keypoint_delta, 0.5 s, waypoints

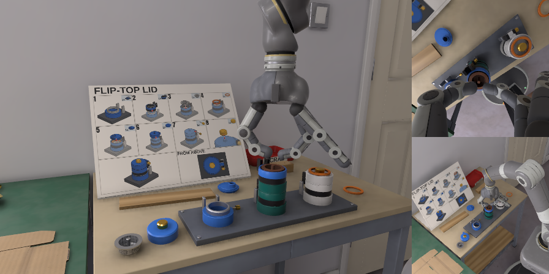R 144 173 569, 1 100 0, 94 -1 -33, 10, tips 0 -18 158, 30 121 161, 0 15 160, -30 125 156. Base. Camera 303, 0 22 97, 100 0 0

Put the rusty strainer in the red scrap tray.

R498504499503500499495500502t500502500i500504497m500500499r500499500 B500500500
